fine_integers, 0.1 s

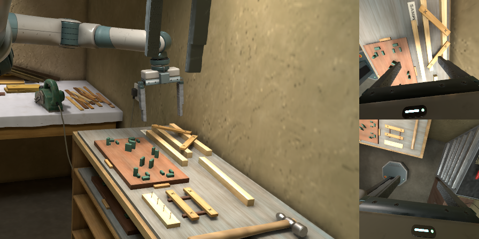R 340 -498 470, 0 0 -100, 0 -100 0, 128. L 725 181 140, 10 -6 -99, 99 -11 11, 128. Base. Camera -34 -1132 582, 51 81 -29, 85 -51 9
34020,-49825,46982,-31388,-10,33,12800,72523,18131,13970,22569,20141,510,12800,0,0,0

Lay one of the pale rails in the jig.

34061,-49817,46991,-31383,-9,33,12800,70982,20365,12884,22944,21018,194,12800,1,-4,2
